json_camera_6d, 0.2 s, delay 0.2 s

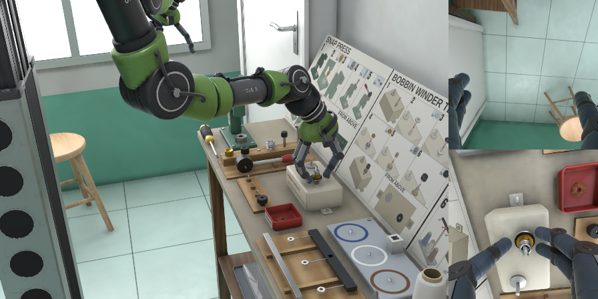R 217 55 1296, 5 91 42, -98 13 -17, 29, tips 0 -23 146, 12 23 147, -12 23 147. L -181 -329 1850, 6 91 42, -98 14 -16, 126, tips 0 75 145, 12 -74 147, -12 -74 147. Base. Camera 689, -6 -91 -42
{"right": {"position": [0.217, 0.055, 1.296], "rotation": [0.206, 0.399, -0.894, -0.978, 0.127, -0.168], "gripper": 0.029, "thumb": [0.000, -0.023, 0.146], "index": [0.012, 0.023, 0.147], "middle": [-0.012, 0.023, 0.147]}, "left": {"position": [-0.181, -0.329, 1.850], "rotation": [0.202, 0.398, -0.895, -0.977, 0.141, -0.158], "gripper": 0.126, "thumb": [0.000, 0.075, 0.145], "index": [0.012, -0.074, 0.147], "middle": [-0.012, -0.074, 0.147]}, "base": [0.000, 0.000, 0.000]}

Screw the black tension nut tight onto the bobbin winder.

{"right": {"position": [0.215, 0.018, 1.279], "rotation": [0.206, 0.399, -0.894, -0.977, 0.127, -0.169], "gripper": 0.029, "thumb": [0.000, -0.023, 0.146], "index": [0.012, 0.023, 0.147], "middle": [-0.012, 0.023, 0.146]}, "left": {"position": [-0.181, -0.329, 1.850], "rotation": [0.202, 0.397, -0.895, -0.977, 0.140, -0.159], "gripper": 0.126, "thumb": [0.000, 0.075, 0.145], "index": [0.012, -0.074, 0.147], "middle": [-0.012, -0.074, 0.147]}, "base": [0.000, 0.000, 0.000]}
